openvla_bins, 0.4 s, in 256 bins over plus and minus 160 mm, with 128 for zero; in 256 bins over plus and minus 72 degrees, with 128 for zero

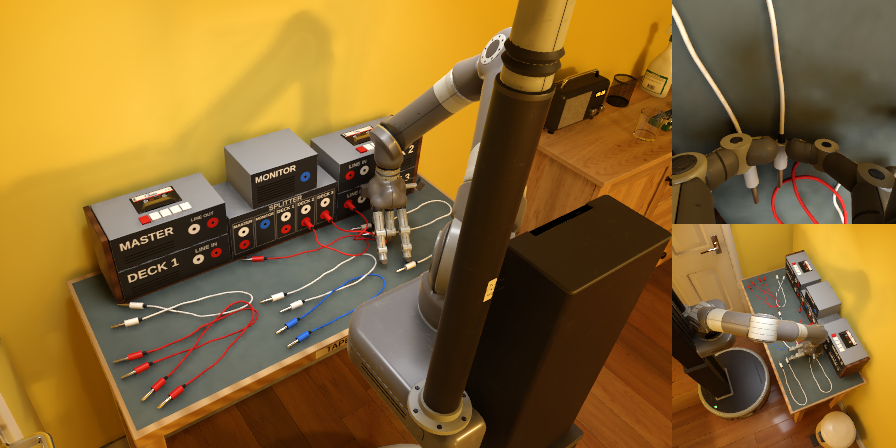R 121 24 1549, -3 82 57, 21 57 -80, 6, tips 0 -18 158, 30 119 162, 0 11 160, -30 117 164. Camera 996, 4 -78 -63

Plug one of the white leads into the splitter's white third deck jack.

146 121 127 128 128 128 0 128 130 128 128 124 131 128 125 126 128 127 130
